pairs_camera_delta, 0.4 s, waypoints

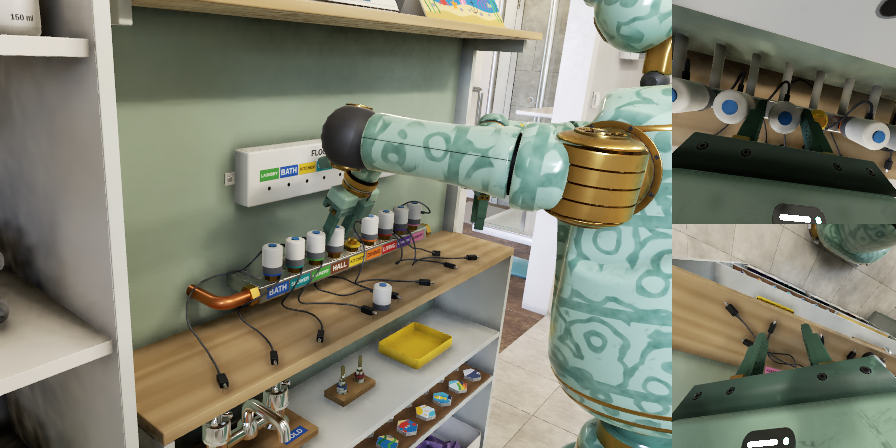R 337 -7 1340, -9 95 30, -9 29 -95, 47. L -2 21 1189, -36 77 53, 65 -20 73, 47. Base. Camera 515, 5 -95 -30

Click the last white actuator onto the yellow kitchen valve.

R: position x=+0 y=+1 z=+0 | L: position x=+51 y=-2 z=-44 rotation rx=-0.2 ry=+0.0 rz=+0.0
